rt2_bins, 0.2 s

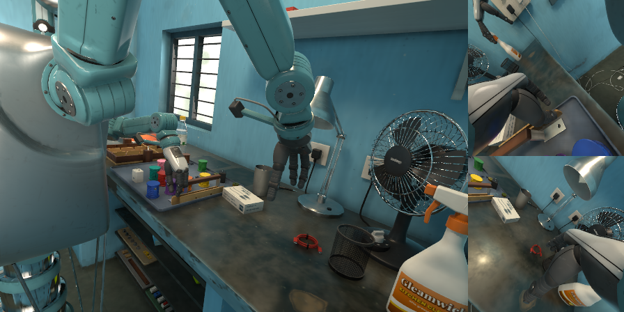R 302 -500 206, 0 0 -100, 100 0 0, 96, tips 15 -12 123, 21 106 124, 4 106 125. L 334 -134 56, 0 0 -100, 7 100 0, 8, tips 15 -31 124, 15 -63 126, 6 -44 74. Base. Camera -135 -672 376, 79 56 -25, 60 -79 13

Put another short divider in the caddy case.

0 128 128 128 128 128 128 0 128 128 128 128 128 128 128 128 128 129 128 119 128 128 128 234 128 128 128 128 128 128 128 128 128 128 128 128
